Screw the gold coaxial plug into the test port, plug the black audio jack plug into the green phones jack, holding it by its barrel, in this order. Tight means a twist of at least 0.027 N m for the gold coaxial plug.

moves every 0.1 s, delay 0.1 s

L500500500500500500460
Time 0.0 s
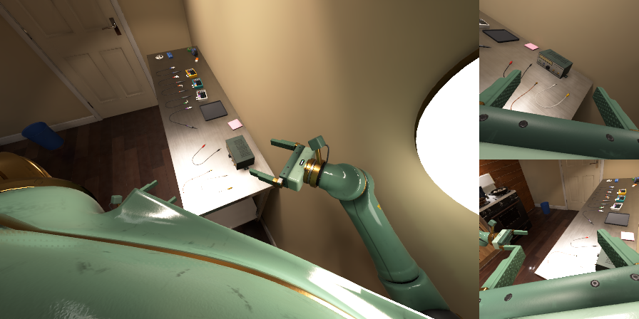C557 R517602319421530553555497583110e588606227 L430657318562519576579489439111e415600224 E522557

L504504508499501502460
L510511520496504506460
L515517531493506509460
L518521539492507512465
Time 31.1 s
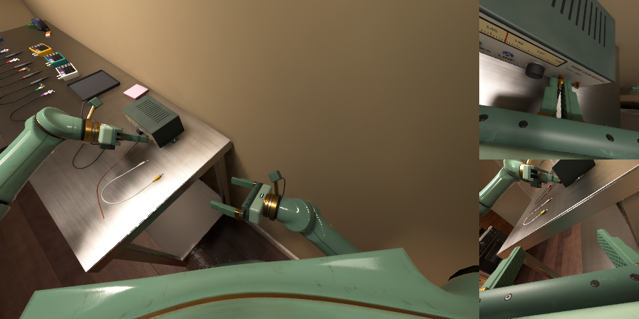C557 R489618299409520537542543580110e589608228 L421615346566565537571461441008e381576254 E494557

L498500501521500526500
L498500501521501526500
L498500501521501525500
L498499501521501524500
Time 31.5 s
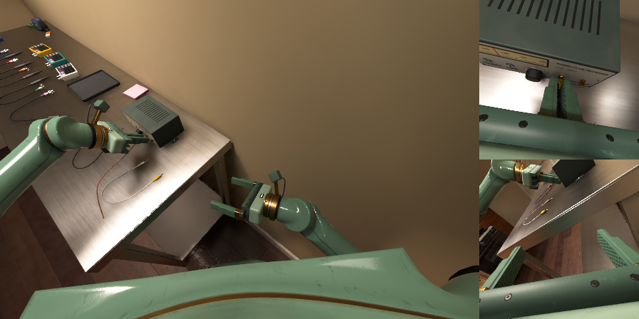C556 R489618299409520537541543580110e589608228 L420615347540571558577508437008e377576246 E494557

L499498501518501521500
L500498500513501517506
L500498500507501509500
L501499500503501503500
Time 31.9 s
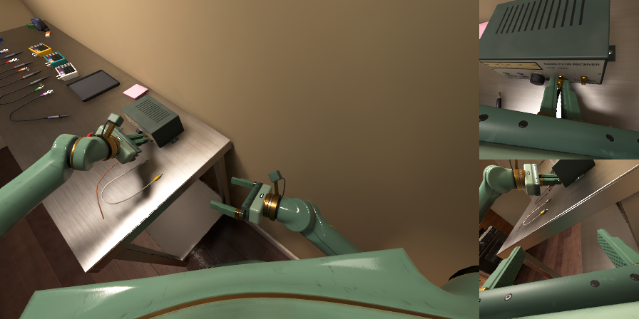C557 R489618299409520537541543580110e589608227 L420615347519563576569547444008e377579240 E494557

hold
L501499499
hold
L500500499498500498500
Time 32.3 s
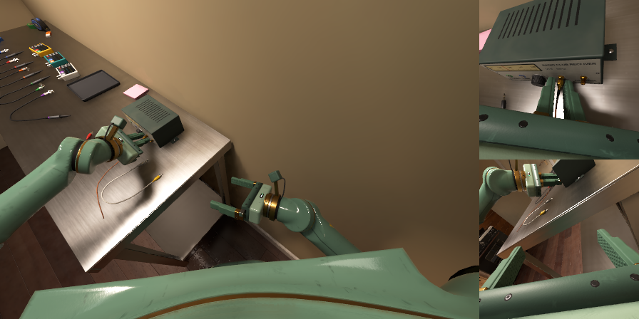C557 R489618299409520537541543580110e589608228 L420615347517561577567550445014e378579240 E494557

L500501499492500491500
L500502499485500482500
L500502499478500474500e498490515
L502500498474500469500
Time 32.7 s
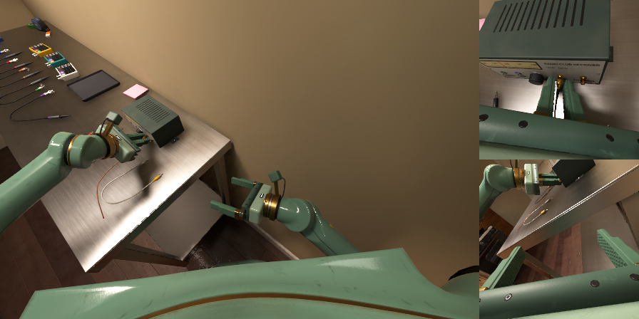C557 R489618299409520537542543580110e589608228 L420615347526566570572535441014e376577242 E494557

L503499498473500466500
L503498498473500467500
L503497498477500471500
L503497498482500477500
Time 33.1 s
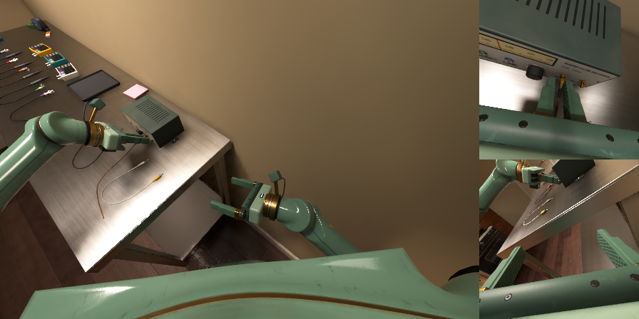C557 R489618299409520537542543580110e589608228 L420615346558569543575476439014e379575251 E494557

L502498499490500487500
L501499499496500495500
hold
hold
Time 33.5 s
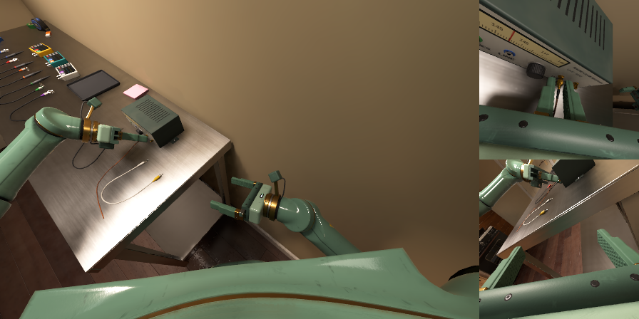C557 R489618299409520537542543580110e589608227 L421614346573561532567450445014e382575256 E494557

L500501500500500501494
L500501500501500502500
L499500501506500507500
L499500501511500513497
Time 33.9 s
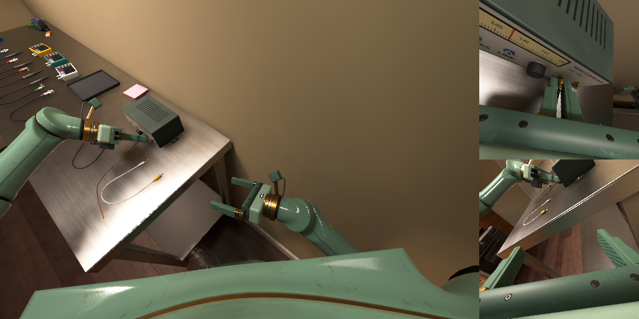C557 R489618299409520537542543580110e589608228 L421615346572562532567451445008e381575256 E494557

L498501501516500520500
L498501501519500524500
L497501501521501526500
L498500502521501526500e494501482
